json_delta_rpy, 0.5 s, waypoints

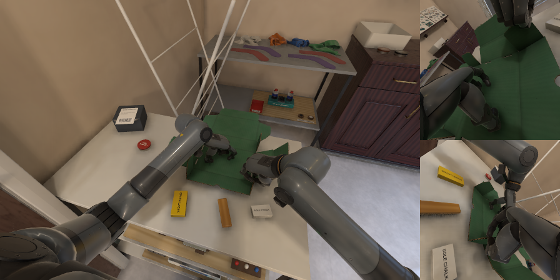R 490 -12 867, 17 -2 -99, 44 90 5, 0, tips 16 37 107, 24 51 109, 6 44 71, -13 40 63. L 589 126 806, 1 -2 -100, -57 82 -2, 34, tips 18 -12 111, 27 -82 113, 6 -44 75, -13 -40 67. Base. Head 17 45. Camera 123 24 1384, 68 21 -70, 29 -96 0

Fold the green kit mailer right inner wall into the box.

{"right": {"position": {"x": 62.2, "y": 0.2, "z": -4.8}, "rotation": {"roll": 3.8, "pitch": 7.5, "yaw": 0.3}, "thumb": {"thumb_x": 4.9, "thumb_y": 18.6, "thumb_z": -11.4}, "index": {"index_x": -0.9, "index_y": -15.7, "index_z": -13.0}, "middle": {"middle_x": 0.0, "middle_y": 0.1, "middle_z": -5.5}, "ring": {"ring_x": -0.1, "ring_y": 0.5, "ring_z": -5.0}}, "left": {"position": {"x": -1.0, "y": 0.0, "z": -15.2}, "rotation": {"roll": 0.6, "pitch": 0.8, "yaw": 0.1}, "grip": 0.37, "thumb": {"thumb_x": 0.7, "thumb_y": 0.7, "thumb_z": 1.6}, "index": {"index_x": 0.0, "index_y": -2.3, "index_z": 1.7}, "middle": {"middle_x": 0.0, "middle_y": -0.1, "middle_z": -0.3}, "ring": {"ring_x": 0.0, "ring_y": 0.0, "ring_z": -0.7}}}
